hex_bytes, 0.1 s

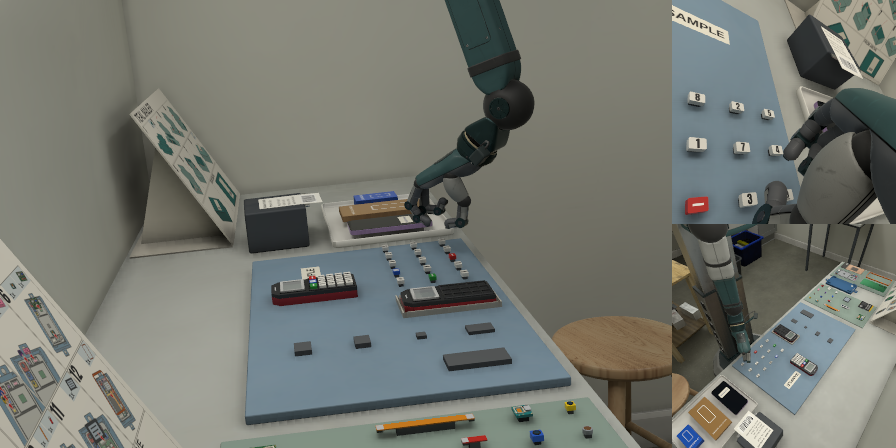R 131 397 1368, -5 100 2, -83 -5 56, 13, tips 17 27 106, 17 67 108, 6 43 74. Camera 1249, -2 26 96, 100 9 0

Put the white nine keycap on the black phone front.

7BB81B84F7F77F7841DB5800800800800800800800800800
